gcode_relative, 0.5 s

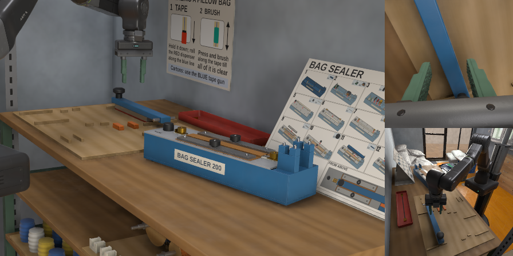R 746 164 132, -1 0 -100, -87 49 0, 46. Base. Camera -607 -1275 461, 73 64 -24, 67 -75 4

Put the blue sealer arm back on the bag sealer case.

G91 G1 X20.2 Y42.8 Z-14.6 A0.3 B0.0 C13.3 S46.1
